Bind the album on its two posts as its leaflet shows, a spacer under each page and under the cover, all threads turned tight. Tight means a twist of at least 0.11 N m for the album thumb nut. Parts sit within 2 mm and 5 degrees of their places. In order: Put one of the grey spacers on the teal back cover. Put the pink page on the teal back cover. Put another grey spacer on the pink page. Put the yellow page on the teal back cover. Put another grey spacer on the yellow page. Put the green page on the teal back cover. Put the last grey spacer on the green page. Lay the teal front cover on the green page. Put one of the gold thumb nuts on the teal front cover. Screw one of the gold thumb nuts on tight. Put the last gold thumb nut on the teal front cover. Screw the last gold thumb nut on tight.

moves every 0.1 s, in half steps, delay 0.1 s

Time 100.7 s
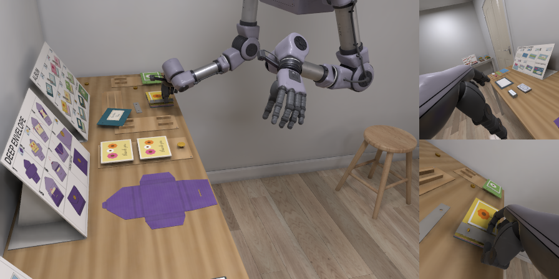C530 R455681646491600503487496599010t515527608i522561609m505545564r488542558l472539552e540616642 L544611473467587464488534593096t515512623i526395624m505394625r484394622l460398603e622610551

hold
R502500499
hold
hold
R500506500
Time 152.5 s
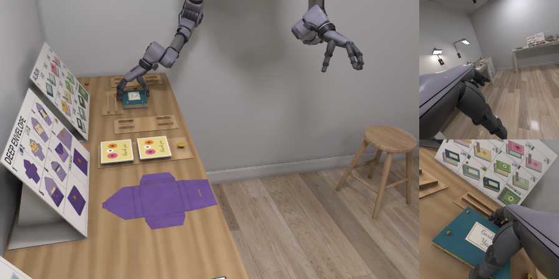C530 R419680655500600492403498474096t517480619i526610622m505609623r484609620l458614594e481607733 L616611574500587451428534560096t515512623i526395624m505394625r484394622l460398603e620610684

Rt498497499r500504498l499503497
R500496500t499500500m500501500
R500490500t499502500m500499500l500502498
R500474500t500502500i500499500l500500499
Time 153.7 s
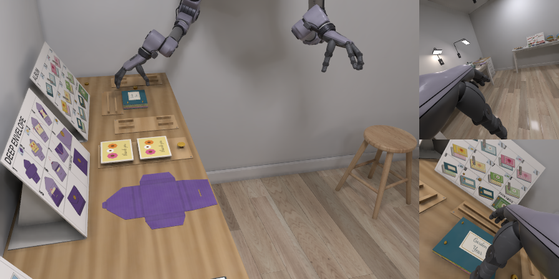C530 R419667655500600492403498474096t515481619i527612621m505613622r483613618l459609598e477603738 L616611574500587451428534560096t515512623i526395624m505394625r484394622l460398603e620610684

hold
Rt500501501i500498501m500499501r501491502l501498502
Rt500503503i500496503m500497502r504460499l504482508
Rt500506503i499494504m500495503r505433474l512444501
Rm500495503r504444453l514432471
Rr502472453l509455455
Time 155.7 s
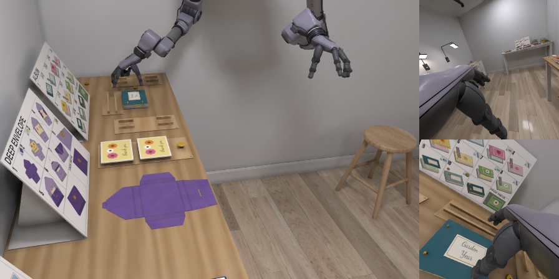C530 R410667661499600492401498489096t516488623i526605624m505607626r489540566l473537560e480603734 L592611549493587452438534571096t515512623i526395624m505394625r484394622l460398603e613610657

B558501424
B559500422
B556500426
B551500432
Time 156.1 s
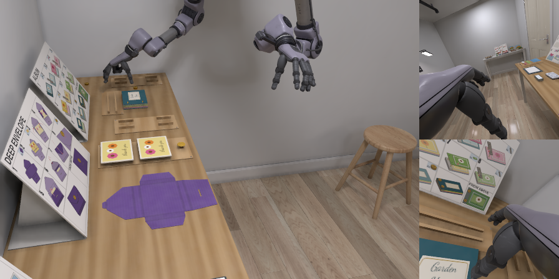C530 R398667670497600493401498511096t516488623i526605624m505607626r489540566l473537560e483603726 L551611521483587455455534582096t515512623i526395624m505394625r484394622l460398603e596610623

B543501442
B535501453
B525501467
B513500482
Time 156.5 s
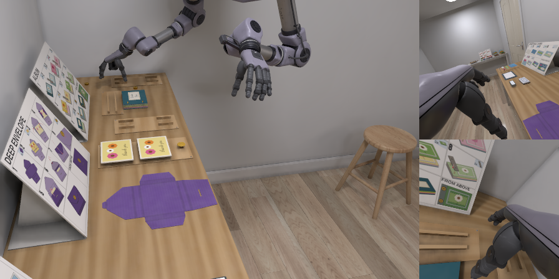C530 R391667677496600493403498525096t516488623i526605624m505607626r489540566l473537560e483603721 L523611509477587457467534588096t515512623i526395624m505394625r484394622l460398603e581610603

hold
hold
hold
hold
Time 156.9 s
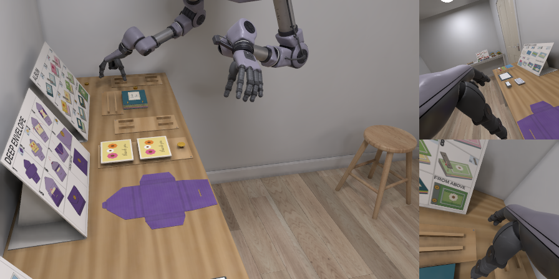C530 R392667679496600493403498526096t516488623i526605624m505607626r489540566l473537560e484603721 L521611509476587458468534588096t515512623i526395624m505394625r484394622l460398603e580610602

hold
hold
hold
R489490505503492508500t499510502i499495501m500497500
R478480513506482515500t499513502i499491501m500493500
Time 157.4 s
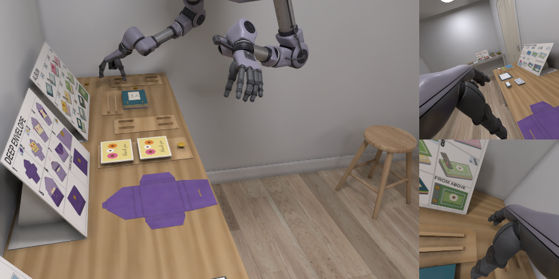C530 R391667679495600494403496524096t515490623i526604625m505606626r489540566l473537560e483603722 L521611509476587458468534588096t515512623i526395624m505394625r484394622l460398603e580610602

R461478528511468526500t500515502i499489501m500490500
R448486534515458531500t500512500i499490500m500490500
R437494539519450531500t500511500i499490500m500490500
R432498539521448522500t500510500i499490500m500490500
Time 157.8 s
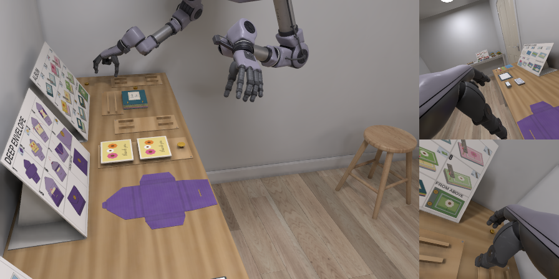C530 R380663685476597500403476496069t515507625i524589626m505593625r489540566l473537560e478596732 L521611509476587458468534588096t515512623i526395624m505394625r484394622l460398603e580610602

R428506541520446511500t500510500i499490500m500489500
R427508542519446499500t500511500i499490500m500489500
R438508537513456491500t500510500i499489500m500489500
R451508527506468488500t500508500i499489500m500489500
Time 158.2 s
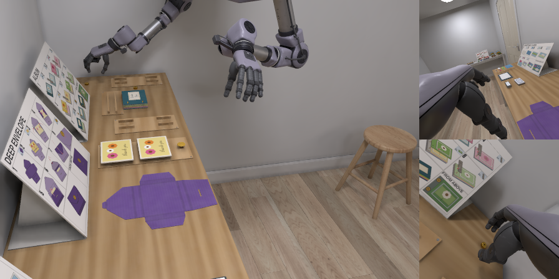C530 R366665694474597503411478459043t515520625i523576626m505579626r489540566l473537560e464589737 L521611509476587458468534588096t515512623i526395624m505394625r484394622l460398603e580610602

R462510522504476488500t500502500i499494500
R465510520504476485500t500502500i500497500m500495500
R463514521504476482500t500502499i500497499m500499499
R467520519502478482500t500508498i500495499m500496499r500500498l500500498
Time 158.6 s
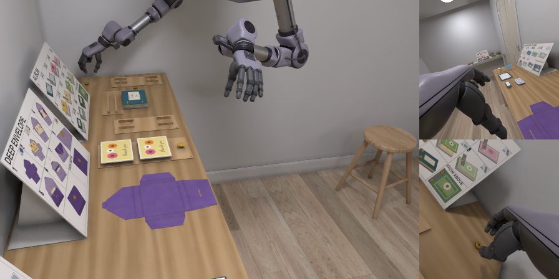C530 R358667698484599501418487444031t515524624i522569626m505571625r489540566l473537560e453586736 L521611509476587458468534588096t515512623i526395624m505394625r484394622l460398603e580610602

R471524518501478480500t500501500i500499500m500499500r500499500l500500499
R473524517501478480500t500504500i500499500m500497500r500500499
R475524510498482484500t500497501i500503500m500500501r500500501l500500501
R485530506499488488500i500502500
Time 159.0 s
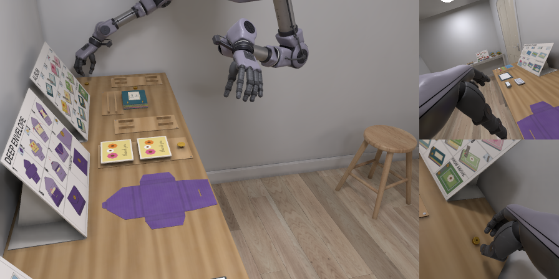C530 R353672701496600500426497433025t515528624i522567625m505569625r489540565l473537559e442585730 L521611509476587458468534588096t515512623i526395624m505394625r484394622l460398603e580610602

R494526502500494493500
R498512501
hold
R500502503500500500500
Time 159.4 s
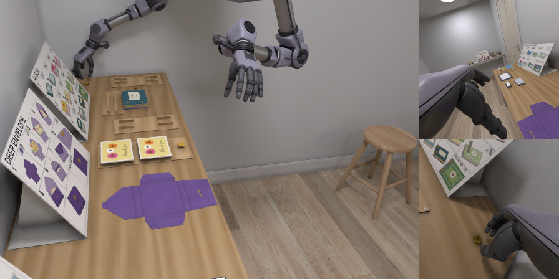C530 R352676701499600499428499431029t515525624i522569625m505569626r489540566l473537560e439587725 L521611509476587458468534588096t515512623i526395624m505394625r484394622l460398603e580610602

hold
hold
hold
R505506494
R508514484
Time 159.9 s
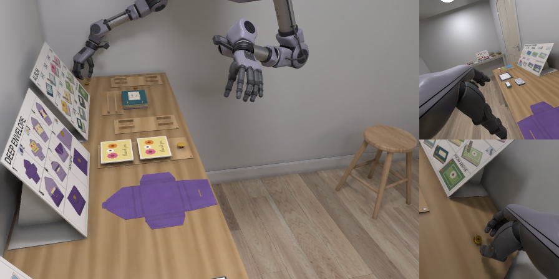C530 R352676701499600499428499431029t515525624i522569625m505569626r489540566l473537560e439588725 L521611509476587458468534588096t515512623i526395624m505394625r484394622l460398603e580610602

R509520481
R504522488
R500520497
R500520500
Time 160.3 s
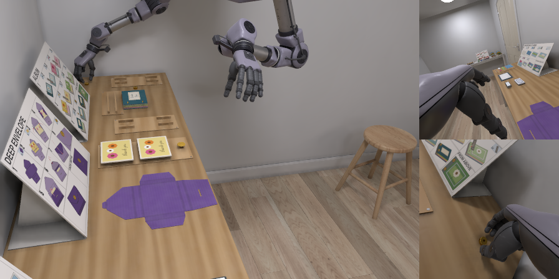C530 R353680698499600499428499431029t515525624i522569625m505569626r489540566l473537560e439591722 L521611509476587458468534588096t515512623i526395624m505394625r484394622l460398603e580610602

R502518499
R502516499
R500508500
hold
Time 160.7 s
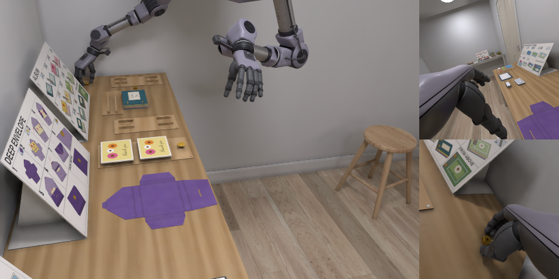C530 R353683698499600499428499431029t516525624i522569625m505569626r489540566l473537560e439592719 L521611509476587458468534588096t515512623i526395624m505394625r484394622l460398603e580610602

hold
Rt499504500i500497500m500495499
Rt499505500i500495500m500494500
Rm500494500
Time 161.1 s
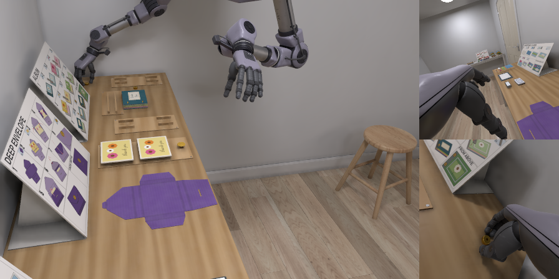C530 R353683698500600499428499431025t516525625i522566625m505565625r489540566l473537560e439592719 L521611509476587458468534588096t515512623i526395624m505394625r484394622l460398603e580610602

Rt499506500i500495500m500495500
Ri500495500m500494500
Rt499507499i500495500m500494500
Rt499508499i500495500m500494500
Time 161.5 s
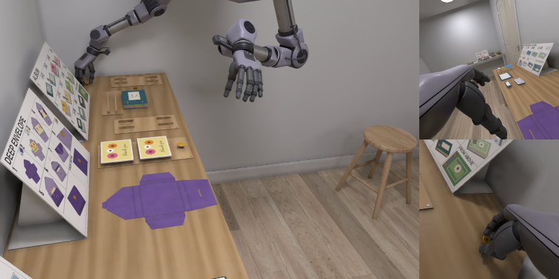C530 R353682698500600500428500431018t516526625i522560625m505558626r489540566l473537560e439592719 L521611509476587458468534588096t515512623i526395624m505394625r484394622l460398603e580610602

Rt499509499i500495500m500494500
Rt499504499i499495500m500494499
Rt499507498i500499499m500498498
Rt499512497i500498499m500498498r500500498l500500499
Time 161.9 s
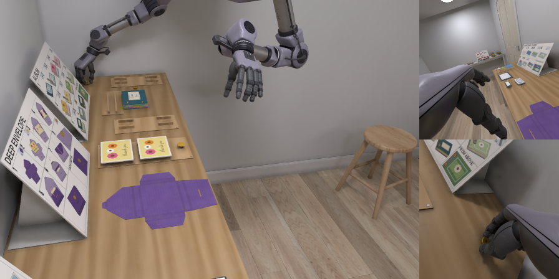C530 R353682698500600500428500431014t516526625i521556626m505554626r489540566l473537560e439592719 L521611509476587458468534588096t515512623i526395624m505394625r484394622l460398603e580610602

Rt500516496i500497498m500497498r500500497l500500497
R502504499t500517496i500495498m500496498r500500497
R500496497m500495498r500500497l500500497
R500486497r500500497l500500498
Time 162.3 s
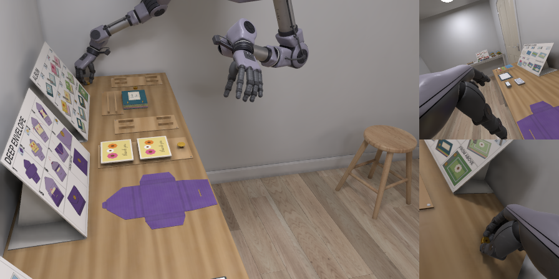C530 R354682698500600499428499431012t516529625i521558625m505555626r489540563l473537556e439592720 L521611509476587458468534588096t515512623i526395624m505394625r484394622l460398603e580610602

R499478498t500513497i499494498m500494497r500500497l500500498
R500468500502498503500m500493497r500500497l500500498
R504456495503494508500
R515448487504482519500r500501497l500501498
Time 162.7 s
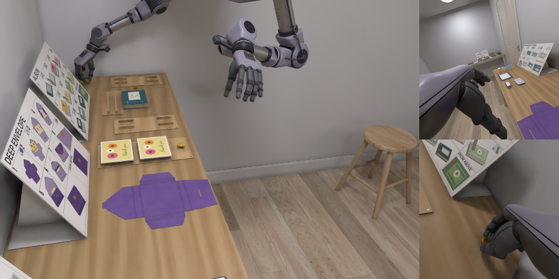C530 R354676698497600501429498429012t516529625i521558625m505555626r489540559l473537554e441589726 L521611509476587458468534588096t515512623i526395624m505394625r484394622l460398603e580610602

R528446473508468531500
R539452462511458539500
R545460453513452540500t501513497r500501499l500501499
R547470452517448537500
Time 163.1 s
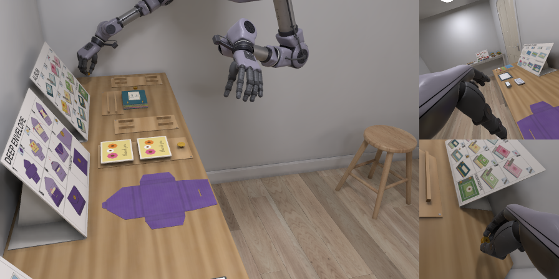C530 R359667691475597503449489415012t516529625i521558625m505555626r488541556l473539552e448582737 L521611508476587458468534588096t515512623i526395624m505394625r484394622l460398603e580610602

R500498503500500500500
Rt501513496r500501499l500501499
hold
hold
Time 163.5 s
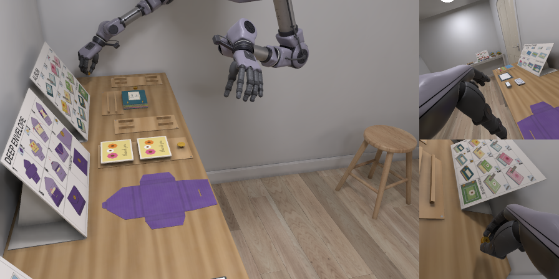C530 R359666691474597503449489415012t516530625i521558625m505555626r488543555l472540551e448582737 L521611508476587458468534588096t515512623i526395624m505394625r484394622l460398603e580610602

hold
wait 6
B497506500
B489517501
R504504502 B481531501
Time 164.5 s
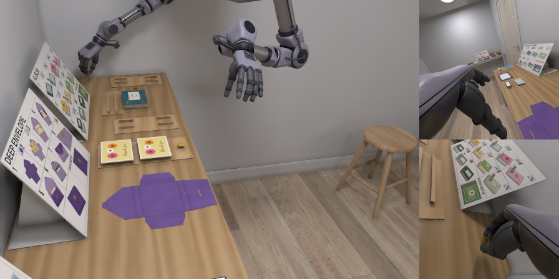C530 R360666692474597503449489415012t516530625i521558625m505555626r488543555l472540551e451582736 L522611508476587458467534588096t515512623i526395624m505394625r484394622l460398603e583610601

B474542501
B470548501
B470548501
B473544501
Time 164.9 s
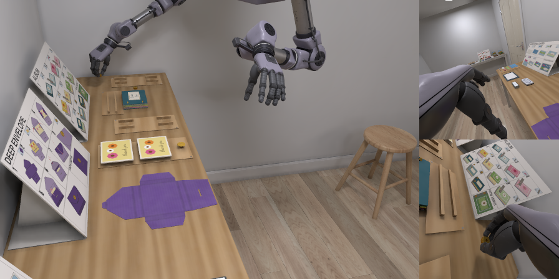C530 R379666684475597503449489415012t516530625i521558625m505555626r488543555l472540551e471582729 L542611502476587458467534588096t515512623i526395624m505394625r484394622l460398603e603610594

B479534501
Rt502513497i499493498m500493496 B486521501
hold
hold
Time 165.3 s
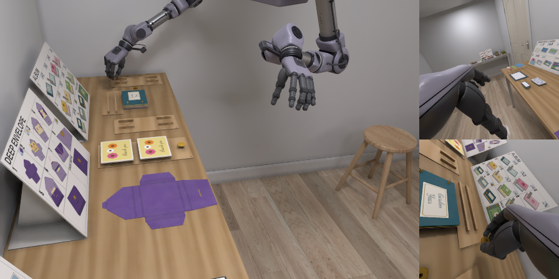C530 R394667679475597503449489414012t517529625i521558625m505555625r488543555l472540551e482582725 L557611497476587458467534588096t515512623i526395624m505394625r484394622l460398603e615610590

hold
hold
hold
hold
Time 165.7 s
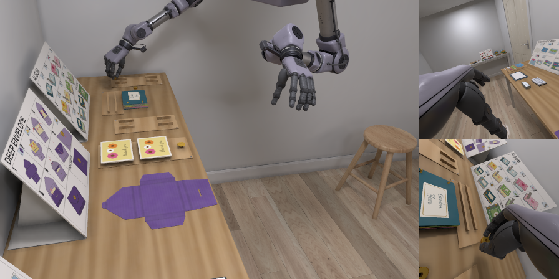C530 R393666679475597503449489414012t517529625i521558626m505554625r488543555l472540551e482582725 L556611497476587458467534588096t515512623i526395624m505394625r484394622l460398603e614610591

R507486490502490503500
R519474479507476507500
R535472463514458512500
R545478449517446517500
